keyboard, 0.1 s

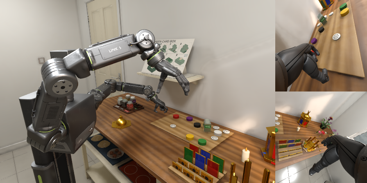R 114 192 625, 0 100 0, 97 0 -23, 81, tips 13 -10 103, 18 89 104, 3 90 105, -11 90 102, -24 88 86. L 149 564 1278, 0 100 0, -98 0 22, 32, tips 13 -9 92, 13 -70 92, 5 -36 62, -8 -34 56, -18 -33 50. Base. Camera 1491, -1 29 96, 100 5 0

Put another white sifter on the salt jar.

L> d12 f4 s19 e2
